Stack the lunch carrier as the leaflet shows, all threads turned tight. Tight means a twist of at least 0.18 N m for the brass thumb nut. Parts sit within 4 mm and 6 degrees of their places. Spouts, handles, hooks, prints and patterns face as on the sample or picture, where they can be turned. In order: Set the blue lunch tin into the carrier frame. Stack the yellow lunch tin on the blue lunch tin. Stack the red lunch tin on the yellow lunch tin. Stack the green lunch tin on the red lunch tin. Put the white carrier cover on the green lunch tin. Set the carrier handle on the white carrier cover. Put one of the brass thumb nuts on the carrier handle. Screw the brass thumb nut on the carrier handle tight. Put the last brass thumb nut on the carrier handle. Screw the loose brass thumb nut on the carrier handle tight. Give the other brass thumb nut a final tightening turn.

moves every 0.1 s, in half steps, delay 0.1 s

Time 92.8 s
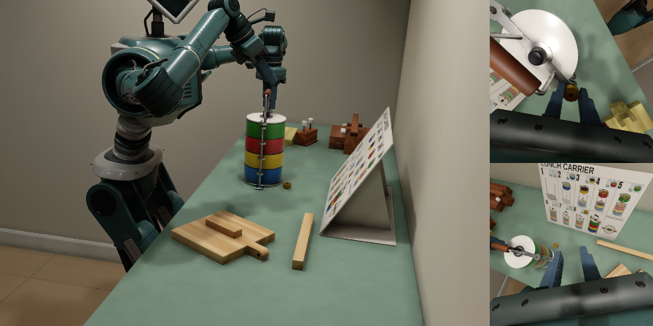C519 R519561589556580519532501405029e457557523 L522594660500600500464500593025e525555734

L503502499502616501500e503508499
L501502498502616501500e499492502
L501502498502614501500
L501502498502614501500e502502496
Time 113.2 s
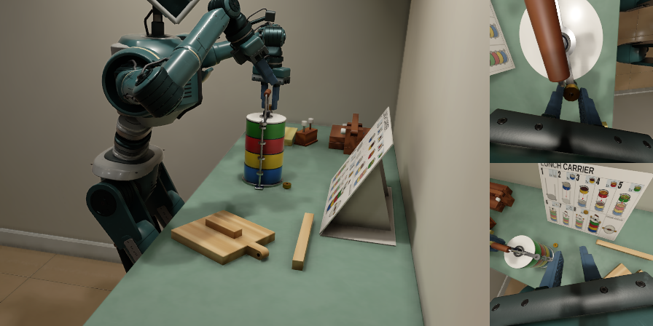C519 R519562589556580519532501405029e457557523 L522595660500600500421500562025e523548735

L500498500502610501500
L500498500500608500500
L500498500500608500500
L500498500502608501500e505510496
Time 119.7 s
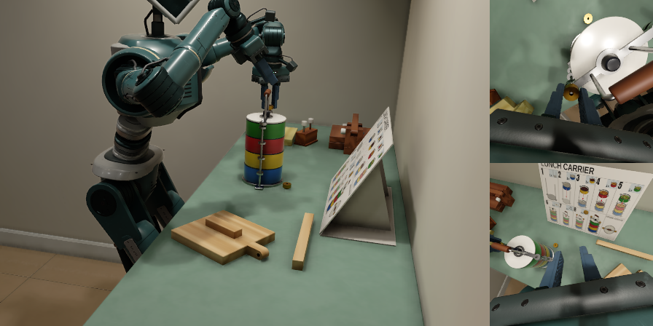C519 R519561589556580519532501405029e457557523 L522595660500600500409500459025e521542735

L500500500502616501500e506516497
L500500500502616501500
L500500500502616501500
L500500500502616501500
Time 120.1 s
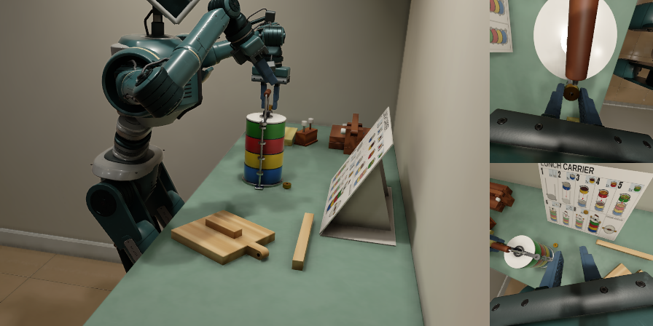C519 R519562589556580519532501405029e457557523 L522595660500600499408501539025e523546735

L500500500502616501500e506516497
L500500500502616501500
L500500500502616501500
L500500500502616501500
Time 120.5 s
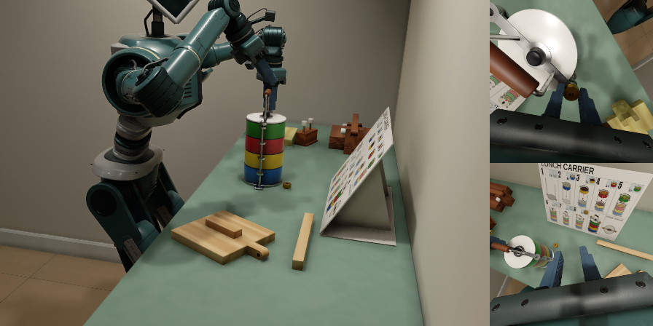C519 R519561589556580519532501405029e457557523 L522595660500600499466501594025e524550735

L500500500502616501500e505512496
L500500500502616501500
L500500500502616501500
L500500500502616501500
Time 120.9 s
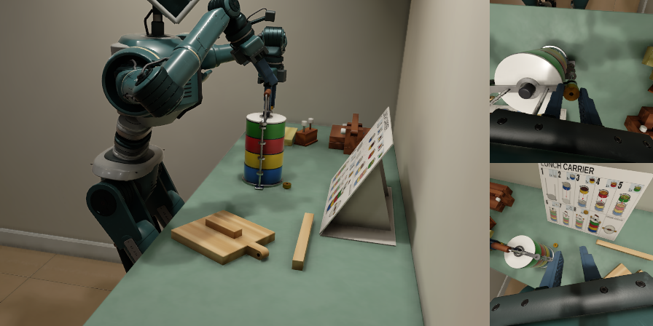C519 R519561589556580519532501405029e457557523 L522595660500600499546501589025e525554734

L500500500500616500500e503512495
L500500500501610498510
L500500500501570498505
L500500500500528500500
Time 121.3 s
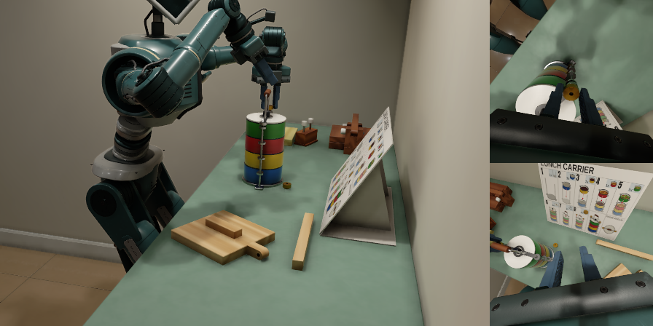C519 R519562589556580519532501405029e457557523 L522595660500600500595500530032e526557733

hold
L500500500500494500500
L500500500500456500500
L500500500500416500500
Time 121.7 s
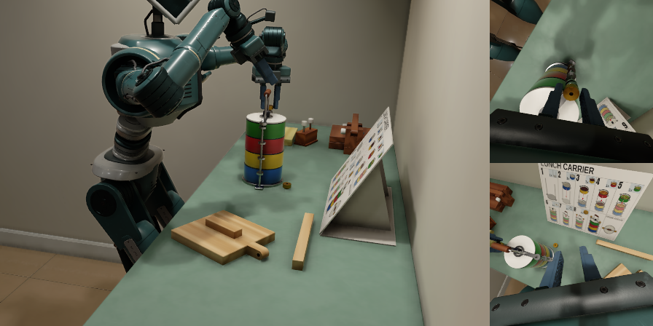C519 R519562589556580519532501405029e457557523 L522595660500600500596500529030e526558733

L500500500500394500500e495480504
L500500500500392500500
L500498500500392500500
L500500500500390500500
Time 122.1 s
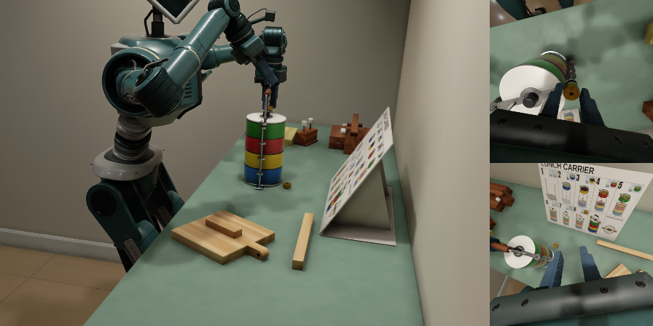C519 R519562589556580519532501405029e457557523 L522595660500600500543500590030e525554734

L500500500500390500500
L500500500500392500500e495480502
L500500500500392500500
L500498500500390500500
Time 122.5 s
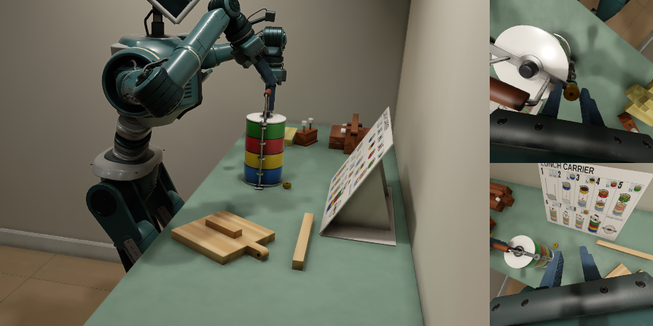C519 R519562589556580519532501405029e457557523 L522595660500600500477500597030e524552734

L500500500500390500500
L500500500500390500500e494480503
L500500500500392500500
L500498500500392500500
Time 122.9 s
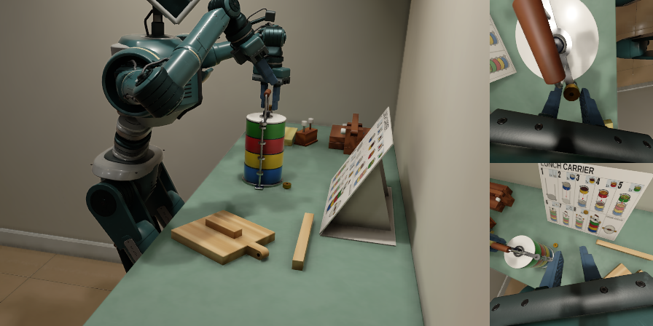C519 R519562589556580519532501405029e457557523 L522595660500600500415500552030e523548735

L500500500500390500500
L500500500501390498500e493476501
L500500500501392498500
L498498499500398500500
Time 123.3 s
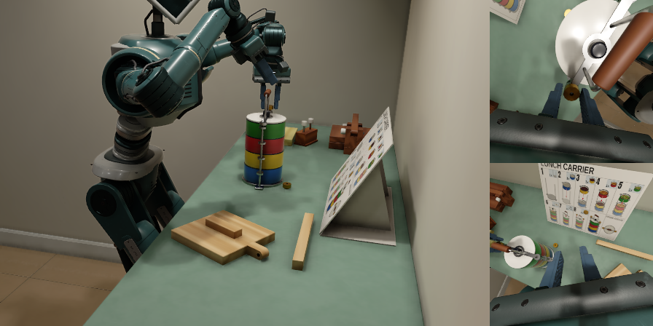C519 R519561589556580519532501405029e457557523 L522595660500600500403500478030e522544735

L499500502500434500500
L502500501500474500500
hold
hold
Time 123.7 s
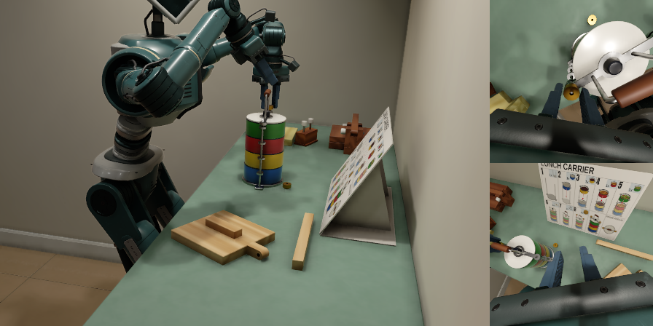C519 R519562589556580519532501405029e457557523 L522594660500600500419500442030e521542735

L498500499500500500486
hold
hold
hold
L500500500500508500500
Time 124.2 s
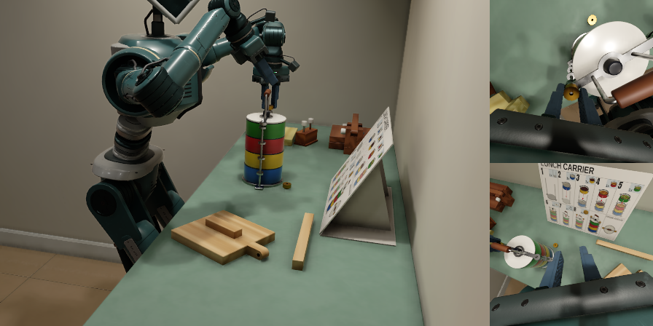C519 R519562589556580519532501405029e457557523 L522595660500600500419500442025e521542735

L500500500500546500500
L500500500500588500500
L500500500500610500500e505516503
L500500500500614500500
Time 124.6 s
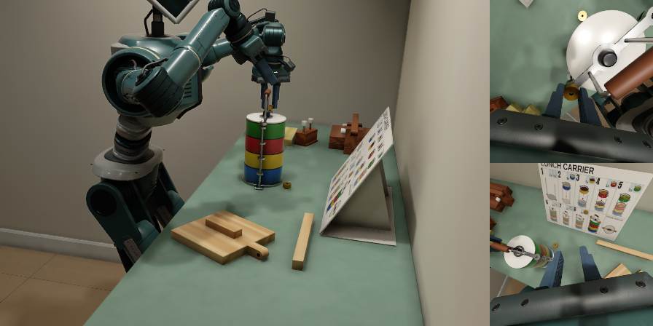C519 R519562589556580519532501405029e457557523 L522595660500600500402500480025e522544735

L500500500500614500500
L500500500499614502500
L500500500499614502500e504516500
L500500500499614502500
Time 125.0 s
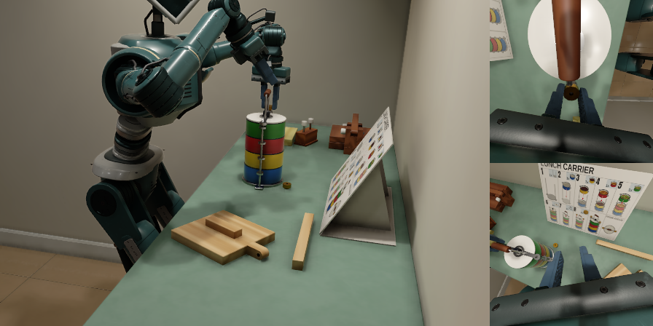C519 R519562589556580519532501405029e457557523 L522595660500600500413500549025e523548735

L500500500499614502500
L500500500501614503500
L500500500501614503500e505514496
L500500500502614501500
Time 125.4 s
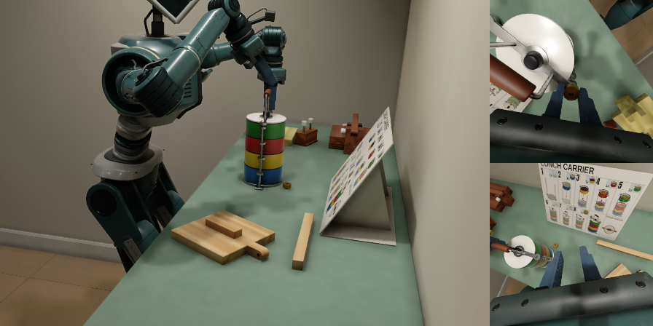C519 R519562589556580519532501405029e457557523 L522595660501600500475500597025e524551734

L500500500502616501500
L500500500502608501500
L500500500502570501500
hold
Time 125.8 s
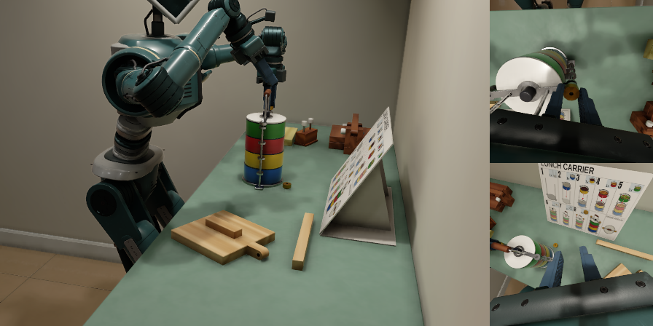C519 R519562589556580519532501405029e457557523 L522595660500600499558500581025e525556734

hold
L500500500502500501500
hold
L500500500502500501510
L500500500502500501505
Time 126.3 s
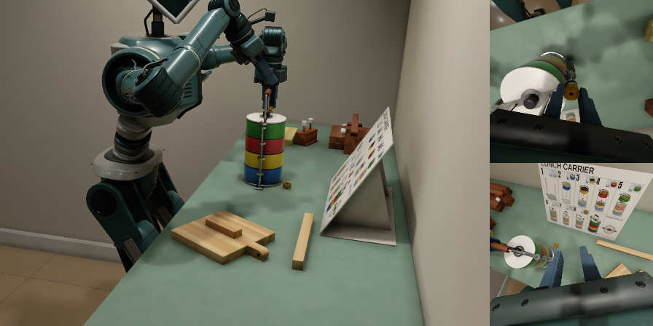C519 R519562589556580519532501405029e457557523 L522595660500600499562500578025e525556734

hold
hold
R500500500500500500509
R503504506500496500500 L500496500
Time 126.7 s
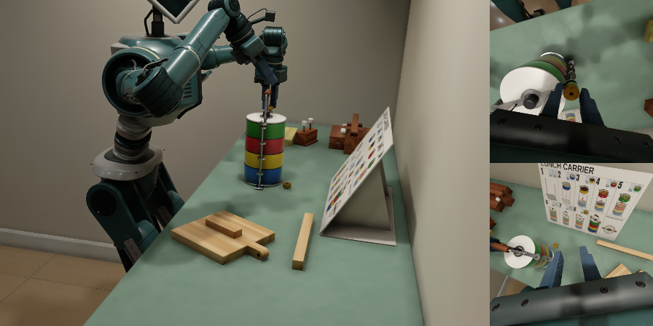C519 R519562589556580519532501405031e457557523 L522595660500600500562500578030e525556734

R510508512500492500500 L500488500
R516520522500482500500 L501476503e496482503
R519530528500474500500 L500466504e492468507
R520542531500468500500 L502458510499494502500e486456511
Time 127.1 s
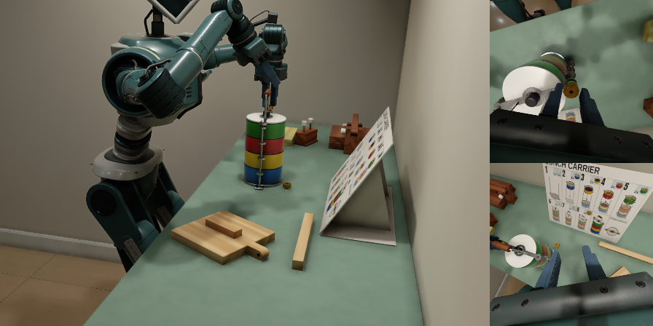C519 R520564591555580523537501407038e458558524 L522592660500600500562500578030e525554734

R521552533500464500500 L502452514496488503500e483462520
R519558532498462499500 L501456516494480503500
R519558532498462499500 L502462514493474505500
R518558530499462502500 L503472513492466507500
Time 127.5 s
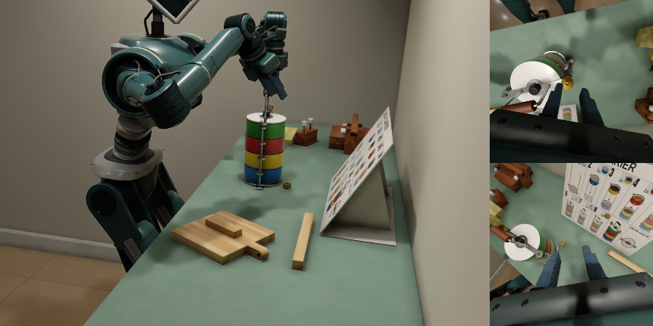C519 R525574598548580535559500419038e461564524 L522583663499600498556503583030e522547737

R517560529499462502500 L503478513491462509500
R515560528500462500500 L504482513491462509500
R515560528500462500500 L504484513491462509500
R515560528500462500500 L504484513491462509500
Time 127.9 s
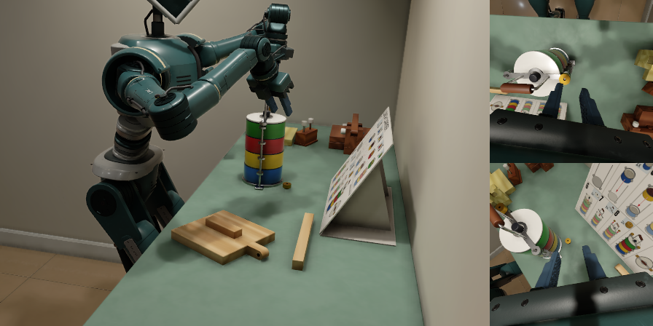C519 R528586604536581546579500438038e464571526 L523578666494599490533511594030e519546742

R515560528500462500500 L506486514491462509500
R514560525498462499500 L508486515490462506500
R514560525497462501500 L506486514490462506500e479498532
R512560524499462502500 L506486514491462509500e480500530
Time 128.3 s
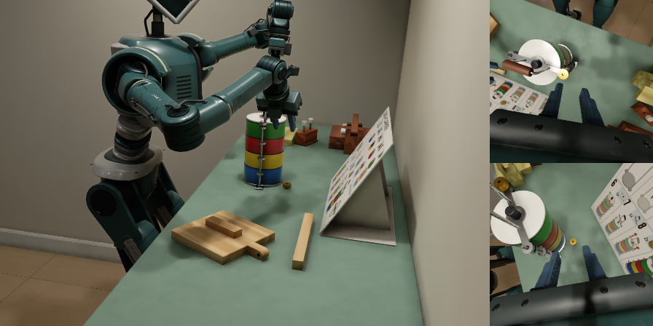C519 R531599609523581554593500462038e469578530 L524575669492598482505519598030e516547748

R512560524500462500500 L508486515491462509500e479498527
R512562524498462499500 L510488516491462509500
R512560524498462499500 L508488515489462508500
R510560523500462500500 L510488516489460508500
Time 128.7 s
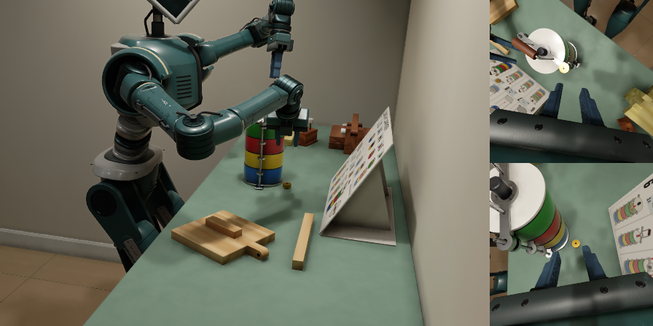C519 R534612614507581558599500489038e476584535 L525572672493596473477525594030e512547754

R509562522500462500500 L510488516491462509500
R510562521498464499500 L510488516491462509500
R510564521498464499500 L510488516491462509500
R508562520498470499500 L510490516490462506500
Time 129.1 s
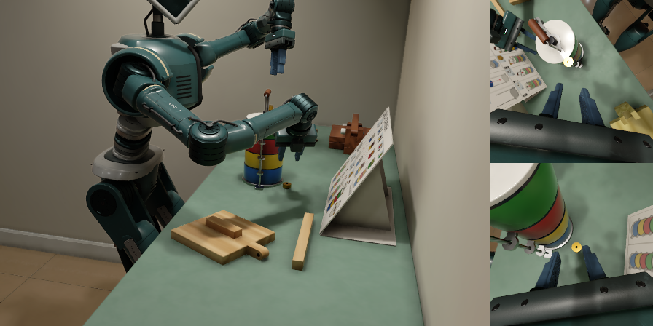C519 R536626620489581557598500519038e484591545 L528569676496593464447529580030e506549761

R504556518500478500500 L511490517490462506500
R503542513500486500500 L511490517491462509500
R503528508 L511488517491462509500
R503514504 L511490517491462509500
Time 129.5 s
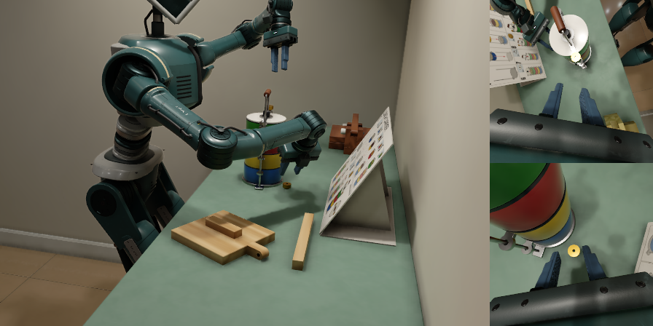C519 R537637623481581555594500533038e487595551 L530567679502590457426530560030e502550766

L510490519489462508500
L512490520489462508500
L512490520492462507500
L512492520492462507500
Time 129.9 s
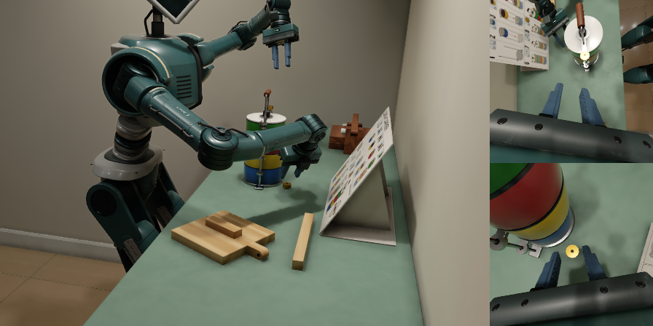C519 R537638623481581555594500533038e487595551 L532565683508587452412529538030e498552769

L511492517491462509500
L512492520489460508500
L512492520489460508500
L511492522491462509500
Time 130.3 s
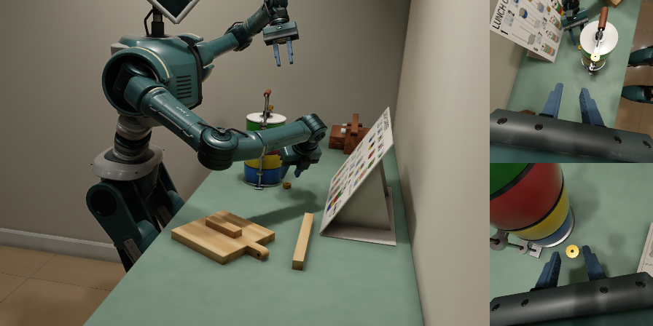C519 R537638623481581555594500533038e487595551 L535563687518585450403525507030e493554773

L512492520492462507500
L514492521492462507500
L513494523489462508500
L513494523489462508500
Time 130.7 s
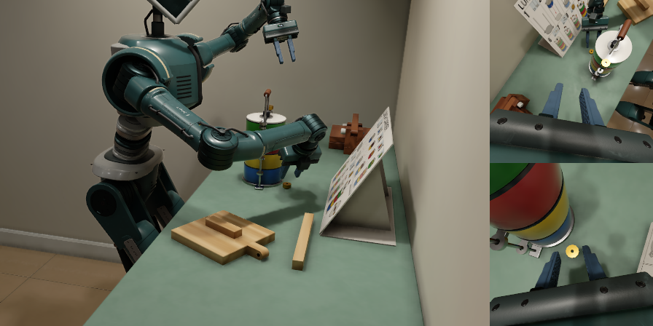C519 R537638623481581555594500533038e487595551 L537562691526583451404520482030e491554774

L511496522491462509500
L511496522491462509500
L511496522491462509500
L512496524492462507500
